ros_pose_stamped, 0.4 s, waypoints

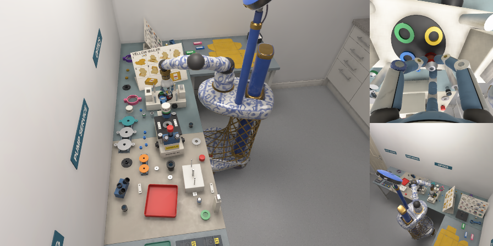R 440 95 908, -8 1 -100, -99 7 8, 18, tips 0 -17 146, 16 5 146, -13 12 147. Base. Camera 38 1373 2093, 14 -65 -75, -98 -22 0
pose: {position: {x: 0.4404, y: 0.0948, z: 0.9083}, orientation: {x: 0.681, y: -0.731, z: -0.033, w: 0.025}}
gripper: {position: 0.0182}
thumb: {thumb_x: 0.0000, thumb_y: -0.0166, thumb_z: 0.1457}
index: {index_x: 0.0158, index_y: 0.0055, index_z: 0.1455}
middle: {middle_x: -0.0132, middle_y: 0.0124, middle_z: 0.1467}
base: {forward: 0.0000, left: 0.0000, turn_left: 0.000}

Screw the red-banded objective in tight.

pose: {position: {x: 0.4397, y: 0.0945, z: 0.9095}, orientation: {x: 0.679, y: -0.733, z: -0.035, w: 0.026}}
gripper: {position: 0.0226}
thumb: {thumb_x: 0.0000, thumb_y: -0.0191, thumb_z: 0.1462}
index: {index_x: 0.0178, index_y: 0.0069, index_z: 0.1458}
middle: {middle_x: -0.0160, middle_y: 0.0142, middle_z: 0.1470}
base: {forward: 0.0002, left: -0.0001, turn_left: 0.000}
